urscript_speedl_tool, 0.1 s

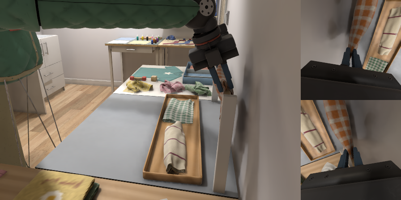R 195 207 604, 42 91 2, 89 -41 -20, 16. L 234 198 800, 37 91 -19, -89 41 19, 8. Base. Camera 494, 0 38 93, 100 1 0

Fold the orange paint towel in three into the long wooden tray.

speedl(in_tool([0.003, -0.001, -0.011, 0.00, 0.00, 0.00]), a=5) # right
rq_move(223) # right
speedl(in_tool([0.000, 0.000, 0.000, 0.00, 0.00, 0.00]), a=5) # left
rq_move(246) # left
set_base([0.000, 0.000, 0.00])
